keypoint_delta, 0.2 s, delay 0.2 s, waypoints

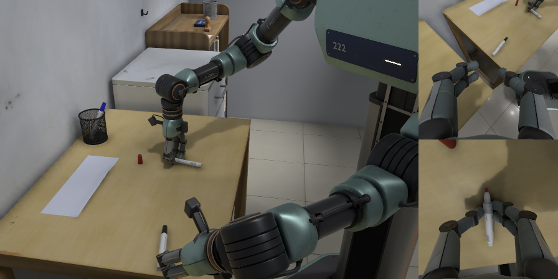R -109 674 1098, 0 100 0, 37 0 93, 11, tips 0 -14 145, 12 13 146, -12 14 146. L -45 511 517, -42 67 62, 82 -1 57, 34, tips 0 27 146, 12 -25 147, -12 -25 147. Camera 690, 0 48 88, 100 0 0

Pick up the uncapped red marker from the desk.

R500485500504501510496501490t500511495i500492497m500491497 L500500500497499497505499503t500500500i500500500m500500500
